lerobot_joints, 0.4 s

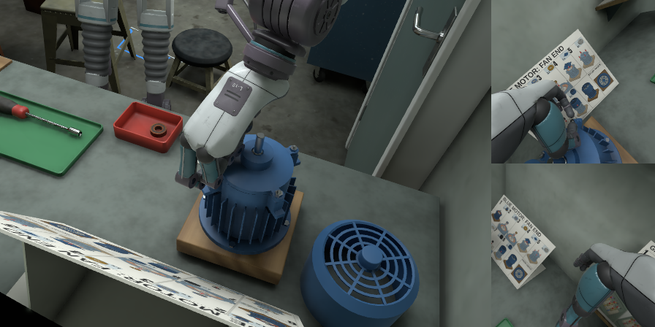R joints 84 37 -61 116 47 -97 64, 683 -70 364, 0 0 -100, 100 0 0, 119, tips 21 -14 152, 30 130 154, 6 130 155. L joints 107 61 -112 97 86 -39 6, 723 325 181, -7 4 -100, -84 53 9, 4, tips 24 -41 133, 28 -74 136, 9 -56 79. Torso joints 538. Base. Camera 1102 328 621, -68 6 -73, -4 99 12
{"right_j1.pos": 83.9, "right_j2.pos": 37.3, "right_j3.pos": -61.4, "right_j4.pos": 115.6, "right_j5.pos": 46.8, "right_j6.pos": -97.0, "right_j7.pos": 64.0, "right_grip.pos": 100, "right_thumb_x.pos": 21.3, "right_thumb_y.pos": -13.6, "right_thumb_z.pos": 151.9, "right_index_x.pos": 30.0, "right_index_y.pos": 129.6, "right_index_z.pos": 153.6, "right_middle_x.pos": 5.7, "right_middle_y.pos": 130.3, "right_middle_z.pos": 154.5, "left_j1.pos": 107.3, "left_j2.pos": 60.6, "left_j3.pos": -111.8, "left_j4.pos": 96.9, "left_j5.pos": 86.4, "left_j6.pos": -39.3, "left_j7.pos": 5.7, "left_grip.pos": 3, "left_thumb_x.pos": 24.3, "left_thumb_y.pos": -41.1, "left_thumb_z.pos": 133.4, "left_index_x.pos": 27.7, "left_index_y.pos": -74.4, "left_index_z.pos": 135.8, "left_middle_x.pos": 8.9, "left_middle_y.pos": -56.2, "left_middle_z.pos": 78.8, "t1.pos": 538.3, "forward.pos": 0.0, "left.pos": 0.0, "turn_left.pos": 0.0}

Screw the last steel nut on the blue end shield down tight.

{"right_j1.pos": 83.9, "right_j2.pos": 37.3, "right_j3.pos": -61.4, "right_j4.pos": 115.5, "right_j5.pos": 46.8, "right_j6.pos": -97.0, "right_j7.pos": 64.0, "right_grip.pos": 100, "right_thumb_x.pos": 21.2, "right_thumb_y.pos": -13.5, "right_thumb_z.pos": 151.9, "right_index_x.pos": 30.0, "right_index_y.pos": 129.5, "right_index_z.pos": 153.6, "right_middle_x.pos": 5.7, "right_middle_y.pos": 130.2, "right_middle_z.pos": 154.5, "left_j1.pos": 106.9, "left_j2.pos": 61.3, "left_j3.pos": -111.1, "left_j4.pos": 103.6, "left_j5.pos": 60.8, "left_j6.pos": -46.5, "left_j7.pos": 49.5, "left_grip.pos": 2, "left_thumb_x.pos": 24.0, "left_thumb_y.pos": -42.2, "left_thumb_z.pos": 133.7, "left_index_x.pos": 26.7, "left_index_y.pos": -74.4, "left_index_z.pos": 135.8, "left_middle_x.pos": 8.9, "left_middle_y.pos": -54.7, "left_middle_z.pos": 86.3, "t1.pos": 538.3, "forward.pos": 0.0, "left.pos": 0.0, "turn_left.pos": 0.0}
